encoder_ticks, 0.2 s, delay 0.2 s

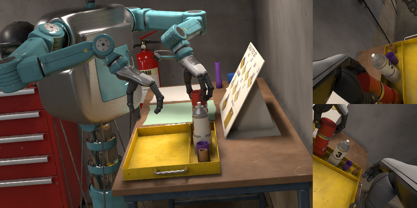R joints 64 69 -55 120 63 -69 33, 478 -293 201, -1 -2 -100, 96 27 -1, 67, tips 15 6 125, 21 87 126, 4 87 125. L joints 90 7 -91 88 50 -74 72, 527 -60 174, 1 0 -100, -97 25 -1, 43, tips 15 -16 124, 22 -73 125, 4 -74 126. Torso joints 348. Base. Camera 1338 -1397 595, -57 78 -27, 82 56 -12
2780,2831,1417,3409,2767,1261,2423,67,15,6,125,21,87,126,4,87,125,3078,2132,1010,3050,2614,1203,2864,43,15,-16,124,22,-73,125,4,-74,126,348,0,0,2048

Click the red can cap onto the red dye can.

2780,2828,1415,3403,2767,1262,2420,67,15,6,125,21,88,125,4,87,125,3058,2129,984,3037,2594,1232,2878,28,18,-47,116,20,-56,120,5,-63,123,349,0,0,2048
